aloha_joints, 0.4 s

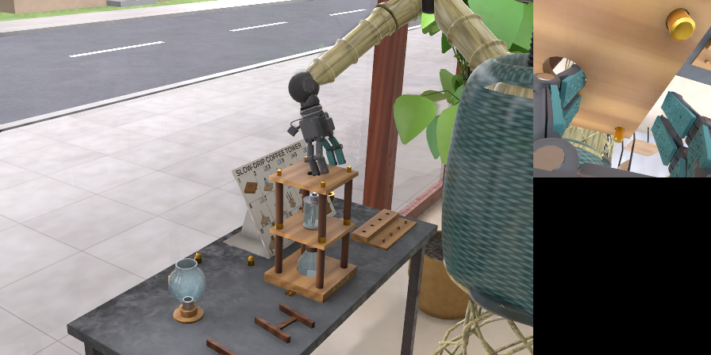R joints 129 35 42 116 -46 -70 56, 568 -142 341, -39 3 -92, -7 -100 0, 83. Torso joints 715. Base. Camera -118 1305 919, 49 -79 -36, -85 -53 1
[2.244, 0.605, 0.739, 2.025, -0.800, -1.214, 0.974, 0.74, 0.715, 0.000, 0.000, 0.000]

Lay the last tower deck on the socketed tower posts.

[2.272, 0.610, 0.762, 2.015, -0.775, -1.259, 0.975, 0.74, 0.714, 0.000, 0.000, 0.000]
